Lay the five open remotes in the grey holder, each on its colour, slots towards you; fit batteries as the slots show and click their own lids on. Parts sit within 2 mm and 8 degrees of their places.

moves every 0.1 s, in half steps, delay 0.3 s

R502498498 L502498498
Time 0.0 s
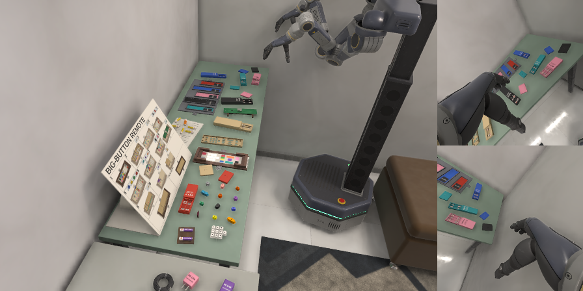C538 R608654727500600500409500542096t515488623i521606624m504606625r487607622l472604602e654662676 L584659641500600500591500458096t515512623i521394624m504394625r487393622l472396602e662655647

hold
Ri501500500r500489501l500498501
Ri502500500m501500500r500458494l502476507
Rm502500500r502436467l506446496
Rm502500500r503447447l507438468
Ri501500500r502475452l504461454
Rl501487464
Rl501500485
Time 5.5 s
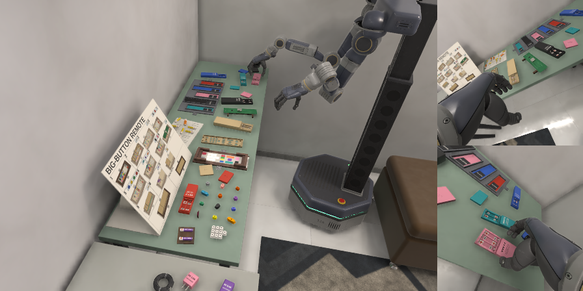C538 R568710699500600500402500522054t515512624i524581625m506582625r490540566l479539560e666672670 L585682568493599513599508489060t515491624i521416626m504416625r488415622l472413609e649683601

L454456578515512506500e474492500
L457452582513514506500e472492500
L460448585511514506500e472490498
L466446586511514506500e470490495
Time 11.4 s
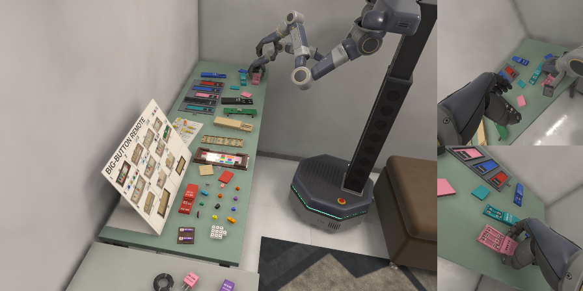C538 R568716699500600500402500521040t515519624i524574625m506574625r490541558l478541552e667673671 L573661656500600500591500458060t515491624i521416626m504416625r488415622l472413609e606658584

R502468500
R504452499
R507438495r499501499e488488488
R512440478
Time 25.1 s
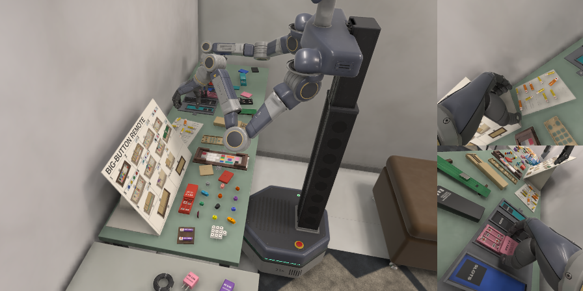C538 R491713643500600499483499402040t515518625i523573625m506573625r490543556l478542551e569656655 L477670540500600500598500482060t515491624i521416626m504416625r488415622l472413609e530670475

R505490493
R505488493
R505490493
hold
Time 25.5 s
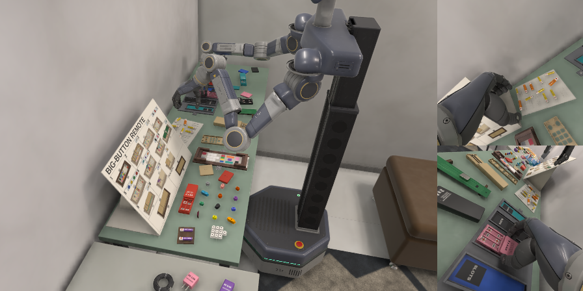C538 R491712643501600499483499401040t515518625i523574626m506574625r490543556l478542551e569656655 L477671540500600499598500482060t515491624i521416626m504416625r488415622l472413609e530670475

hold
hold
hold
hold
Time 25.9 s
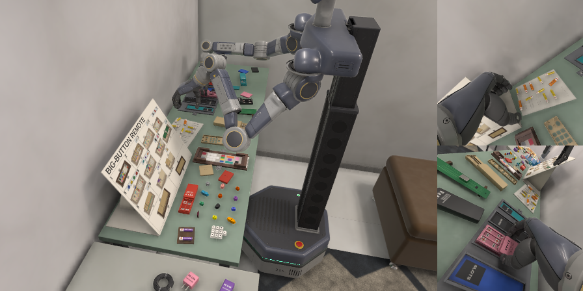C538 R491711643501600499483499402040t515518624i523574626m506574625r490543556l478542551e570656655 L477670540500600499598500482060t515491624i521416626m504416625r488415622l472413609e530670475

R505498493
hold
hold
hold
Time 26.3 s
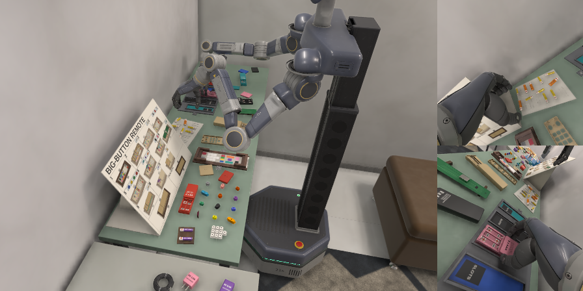C538 R491711643501600499483499402040t515518624i523574626m506574625r490543556l478542551e570656655 L477670540500600499598500482060t515491624i521416626m504416625r488415622l472413609e530670475

R505496493500498500500
Rt500519496m500492498
R505498491500496500500
R505502491
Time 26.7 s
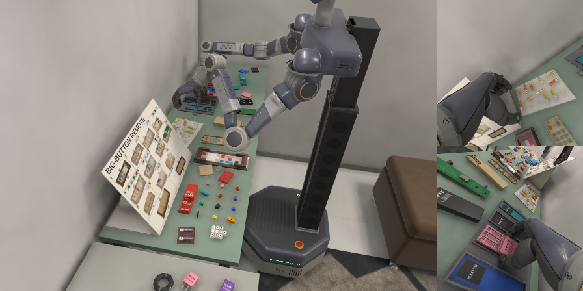C538 R491712643501600499483499402040t515518624i523574626m506574625r490543556l478542551e569656655 L477670540500600499598500482060t515491624i521416626m504416625r488415622l472413609e530670475

R504504490
R504504488
R506506489
R506508489
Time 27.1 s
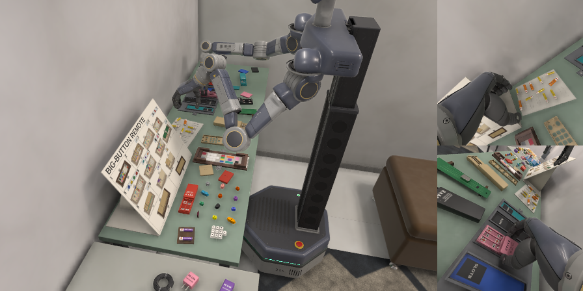C538 R491713643502600498483499401040t514519624i523574626m506574625r490543556l478542551e569656655 L477670540500600499598500482060t515491624i521416626m504416625r488415622l472413609e530670475

R504508488
Rt502518496
hold
hold
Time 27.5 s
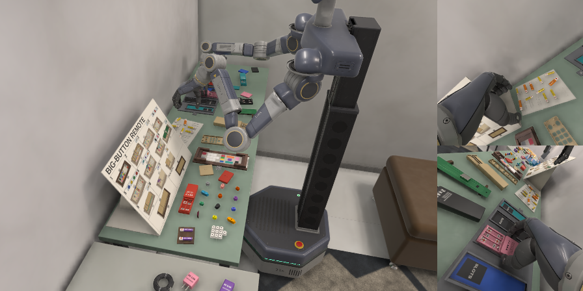C538 R491713643501600499483499401040t514519624i523574626m506574625r490543556l478542551e568656655 L477670540500600500598500482060t515491624i521416626m504416625r488415622l472413609e530670475

R506502489
R506494489
R506492489
R505488491
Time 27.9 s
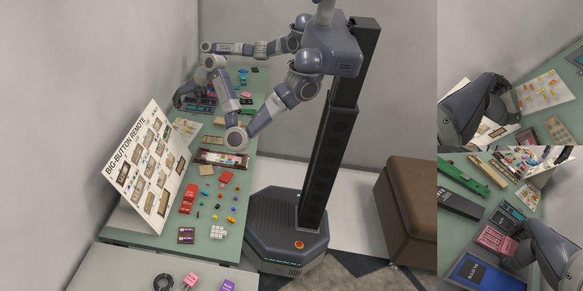C538 R491713643501600499483499401040t514518624i524573626m506574625r490543556l478542551e568656655 L477671540500600500598500482060t515491624i521416626m504416625r488415622l472413609e530670475

hold
hold
Rt503518496
hold
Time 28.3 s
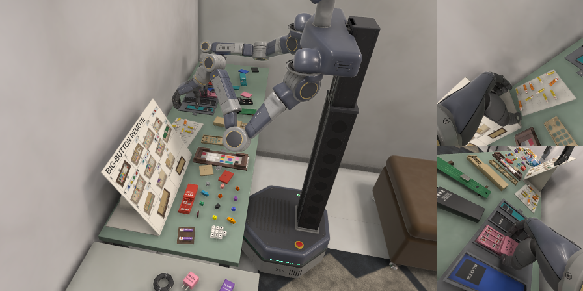C538 R491712643502600499483499401040t514519624i524574626m506574625r490543556l478542551e569656655 L477671540500600499598500482060t515491624i521416626m504416625r488415622l472413609e530670475

hold
R504496490500502502500
R505496493500504502500
R505500493
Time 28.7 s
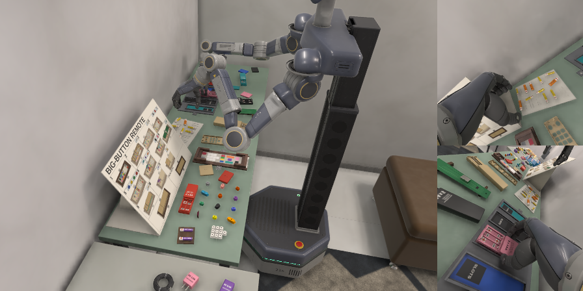C538 R491712643502600499483499401040t516519624i524574626m506574625r490543556l478542551e569656655 L477670540500600499598500482060t515491624i521416626m504416625r488415622l472413609e530670475

R505504491
R505504491
R505504491
R504506490
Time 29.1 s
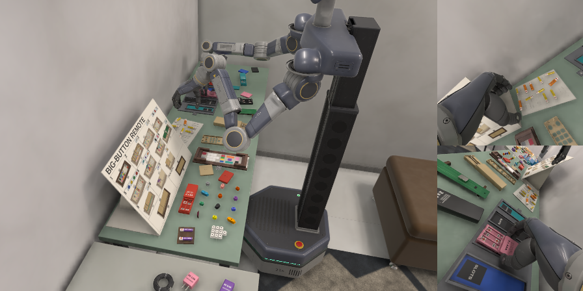C538 R492712643501600498481498402040t516519624i524574626m506574625r490543556l478542551e570657655 L477670540500600499598500482060t515491624i521416626m504416625r488415622l472413609e530670475

R504508490e469486489
hold
R504508490
hold
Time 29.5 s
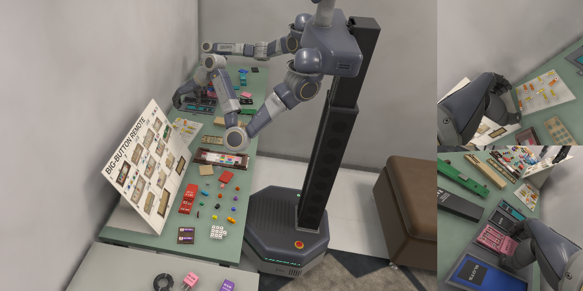C538 R491713643501600498481498402040t516519624i524574626m506574625r490543556l478542551e570656655 L477670540500600500598500482060t515491624i521416626m504416625r488415622l472413609e530670475

Rt500518497i499491498
R505506491
R505502491
R505496491
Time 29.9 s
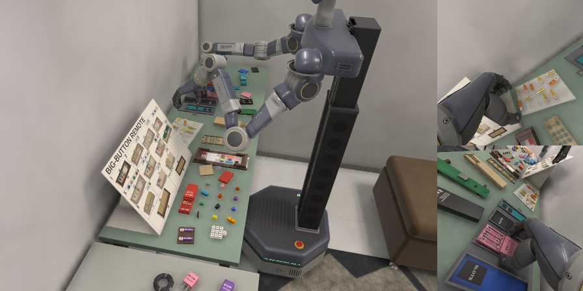C538 R491713643501600498481498402040t516519624i524574626m506574625r490543556l478542551e569656655 L477670540500600500598500482060t515491624i521416626m504416625r488415622l472413609e530670475

R505490491
R505488491
R505490493
hold
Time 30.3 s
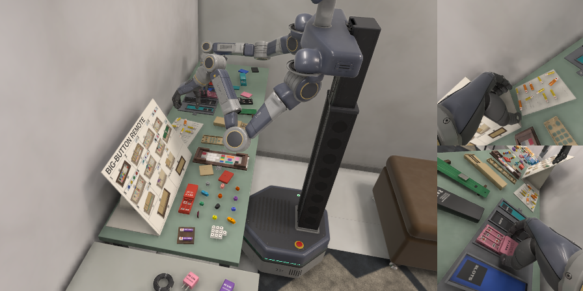C538 R491713643501600498481498402040t515518624i523574625m506574625r490543556l478542551e570656656 L477671540500600499598500482060t515491624i521416626m504416625r488415622l472413609e529670475

hold
hold
R505496493502498502500
R505498493501496504500
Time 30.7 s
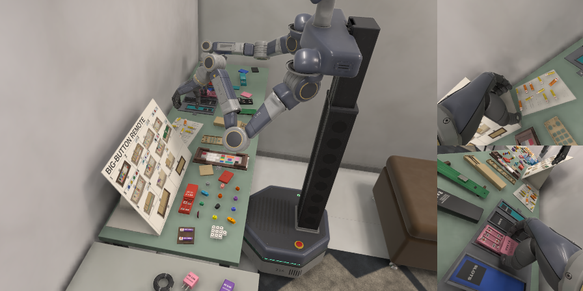C538 R491712643501600498481498402040t515518624i523574625m506574625r490543556l478542551e570656656 L477670540500600500598500482060t515491624i521416626m504416625r488415622l472413609e529670475

R505502491
R505504491
R505504491
R505504491
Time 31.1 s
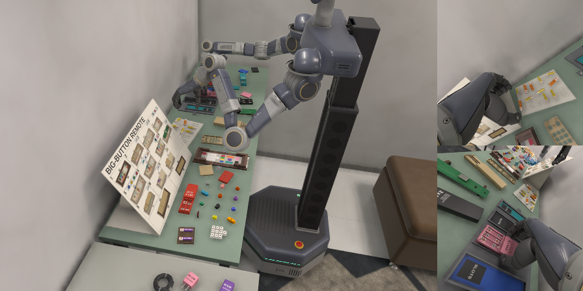C538 R491712643500600498482498402040t515518624i523574625m506574625r490543556l478542551e570656656 L477670540500600499598500482060t515491624i521416626m504416625r488415622l472413609e529670475

R505504491
R505504491
R505502491
hold
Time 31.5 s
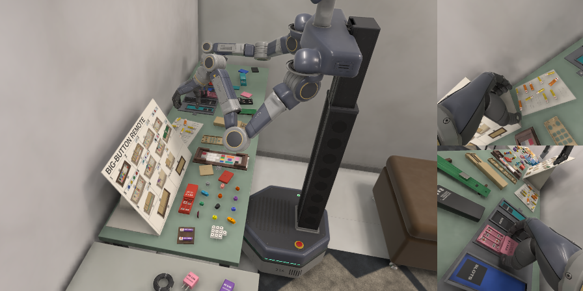C538 R492713643500600498482498402040t515518624i523574625m506574625r490543556l478542551e570657655 L477670540500600499598500482060t515491624i521416626m504416625r488415622l472413609e529670475

hold
Rt501509499i500496499m500496499
Rt500501500i500499500m500499500
Rt500499500i500502500m500502500
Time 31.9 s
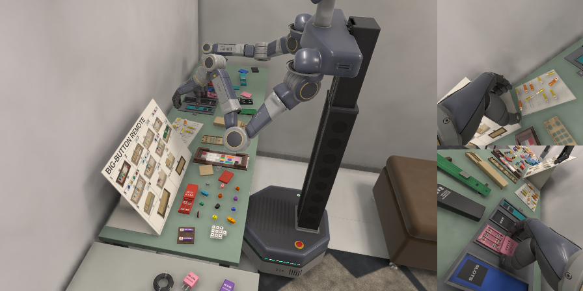C538 R492714643500600498482498402040t515518624i523573625m506574625r490543556l478542551e570657655 L477670540500600499598500482060t515491624i521416626m504416625r488415622l472413609e530670475

Rt500498500i500503500m500503500
Rt500497500i500504500m500505500
Rt500495500i500506500m500507500r500499502l500499501
Rt500495500m500505500r500500504l501498504
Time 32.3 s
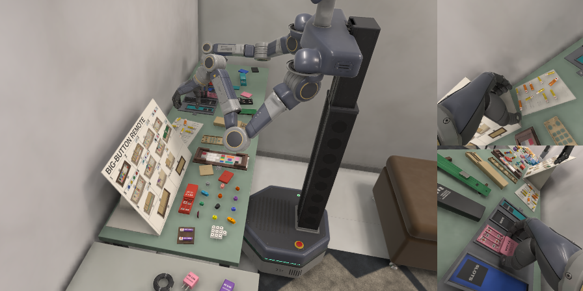C538 R492714643500600498482498402043t515516624i524575625m506574625r490543556l478542551e570657655 L477671540500600499598500482060t515491624i521416626m504416625r488415622l472413609e530670475

Rr500499504l500499503
Rt500499500r501497504l501498505
Rt500501500r500497504l500500503
Rr500499504l500500503
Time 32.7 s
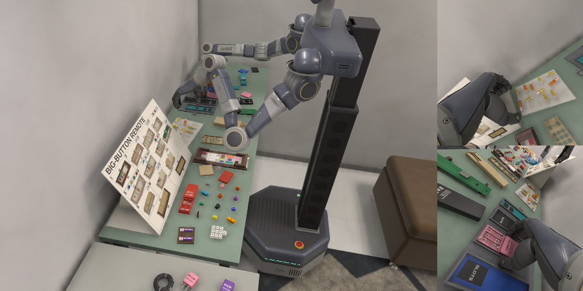C538 R492714643500600498482498402054t515512624i524581625m506581625r490543559l478541553e570657655 L477671540500600499598500482060t515491624i521416626m504416625r488415622l472413609e529670475

Rr500501504l500500502
R503494492r500500502
R503490492r500500502
R505482491l501500501
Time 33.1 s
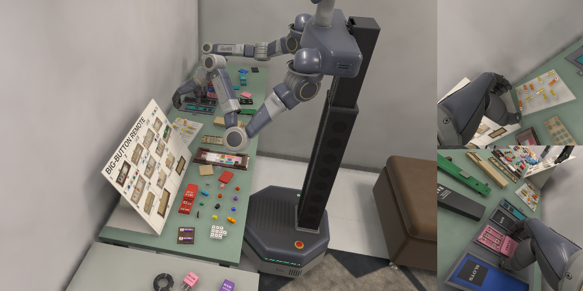C538 R492714643500600498482498402054t515512624i524581625m506581625r490540564l478540557e570657655 L477670540500600499598500482060t515491624i521416626m504416625r488415622l472413609e529670475

R505470493
R515460492
R535454483502494500500l500499501
R559460475502490500500e522494514
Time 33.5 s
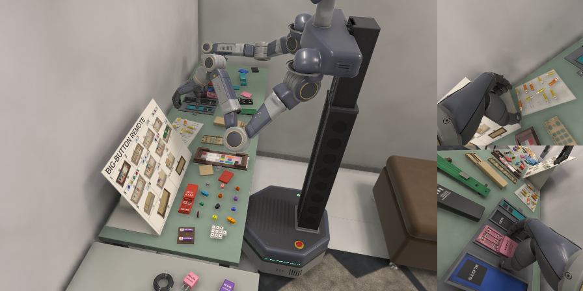C538 R492711643500600498482498402054t515512624i524581625m506581625r490540566l479540559e571656656 L477671540500600499598500482060t515491624i521416626m504416625r488415622l472413609e529670475

R577472472500488500500e538504514
R587486471500488498500t500501500i500499500m500499500e547512511
R592496468500486498500
R592502468500484498500
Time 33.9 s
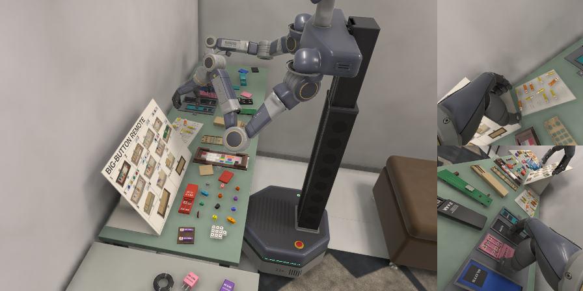C538 R500703640499600499487499401054t515512624i524581625m506581625r490540566l478539560e581657660 L477670540500600500598500482060t515491624i521416626m504416625r488415622l472413609e530669475

R590510467500486498500
R584518470500486498500e548520493
R571524475500488500500e539514494
R549528481500492500500
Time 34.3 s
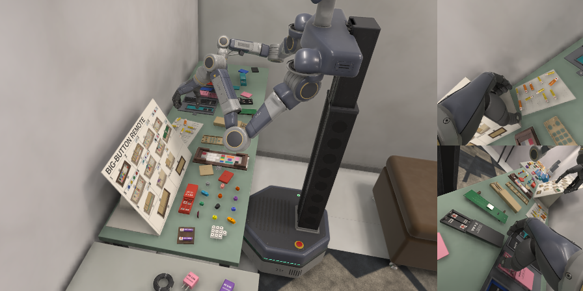C538 R520702634499600500497500400053t515513624i524580625m506581625r490540566l478539560e596663660 L477670540500600499598500482060t515491624i521416626m504416625r488415622l472413609e530670475

R528528488500496498500
R513522492
hold
hold
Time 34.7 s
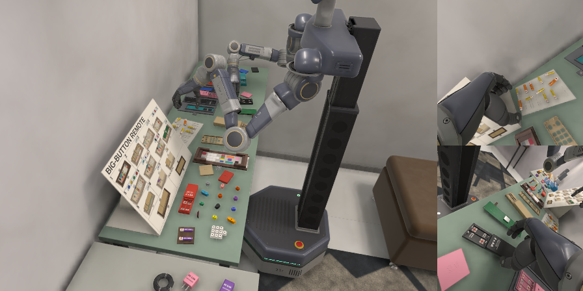C538 R533707629499600500505500400053t515513624i524580625m506581625r490540566l478539560e605668657 L477670540500600499598500482060t515491624i521416626m504416625r488415622l472413609e530670475

hold
hold
hold
R505502497
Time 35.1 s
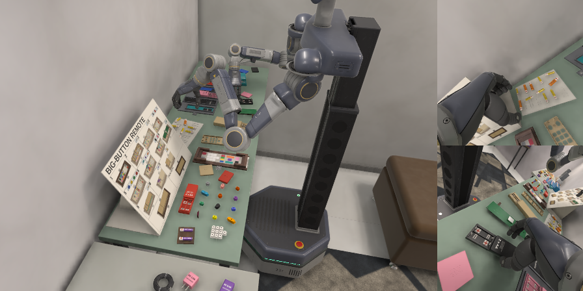C538 R534709629499600500505500400053t515513624i524580625m506581625r490540566l478539560e605668657 L477671540500600499598500482060t515491624i521416626m504416625r488415622l472413609e529670475

R504502499
hold
hold
hold
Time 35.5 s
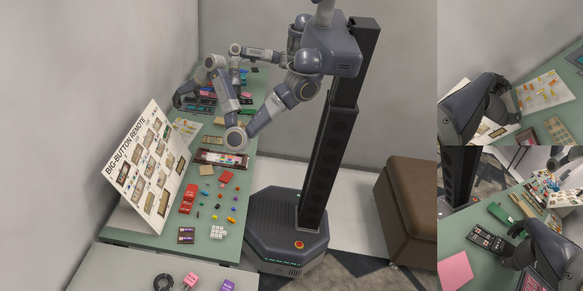C538 R534709629499600500505500400053t515513624i524580625m506581625r490540566l478539560e606668656 L477671540500600499598500482060t515491624i521416626m504416625r488415622l472413609e529670475

R503512494
R503524494
R503526496
R503522496
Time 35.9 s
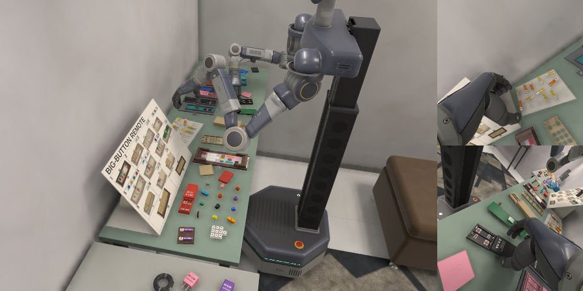C538 R534710629499600500505500400053t515513624i524580625m506581625r490540566l478539560e606669656 L477670540500600499598500482060t515491624i521416626m504416625r488415622l472413609e529670475

R505514497502500500500
hold
R503500496
Rt500504500i500496500m500496500
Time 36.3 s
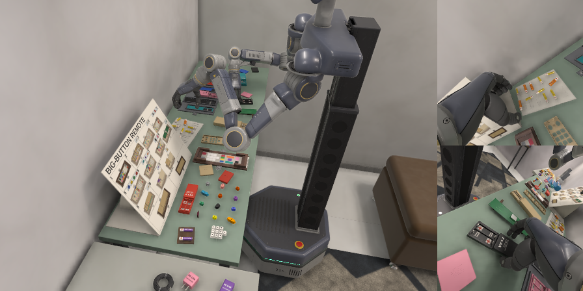C538 R534715629500600500505500400053t515513624i524580625m506581625r490540566l478539560e606670655 L477671540500600499598500482060t515491624i521416626m504416625r488415622l472413609e529670475

R503502496t500505500i500495500m500495500
Rt500505500i500495500
Rt500504500i500495500m500496500
Rt500504500i500495500m500496500
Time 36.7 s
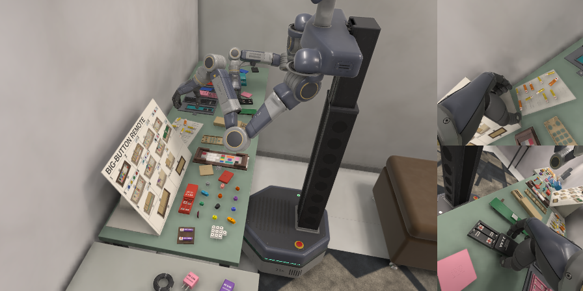C538 R534715629499600500505500400049t515514624i524578625m506579625r490540566l478539560e606670655 L477670540500600499598500482060t515491624i521416626m504416625r488415622l472413609e529670475

Rt500504500i500495500m500496500
Rt501500500i500499500m500501500
Rt501507499i500497499m500498499r500500499l501500499
Rt501514498i499495499m500495499r500500497l501500497
